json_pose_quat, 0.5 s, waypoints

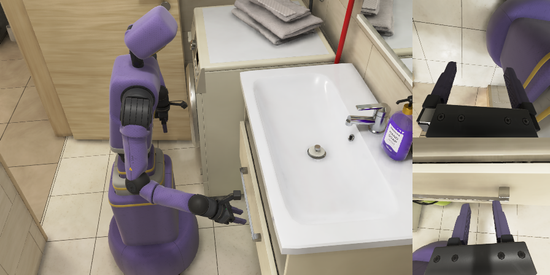R 378 -326 199, 78 12 -62, 15 -99 0, 31. L 108 265 141, 0 0 -100, 0 -100 0, 68. Camera 261 -1130 1299, 2 74 -67, 100 -7 -5
{"right": {"position": [0.378, -0.326, 0.199], "rotation": [0.032, -0.897, -0.067, -0.437], "gripper": 0.031}, "left": {"position": [0.108, 0.265, 0.141], "rotation": [0.001, 1.000, 0.001, -0.001], "gripper": 0.068}}

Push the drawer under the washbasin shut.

{"right": {"position": [0.351, -0.326, 0.212], "rotation": [0.030, -0.899, -0.066, -0.433], "gripper": 0.068}, "left": {"rotation": [-0.001, 1.000, 0.000, -0.001]}}
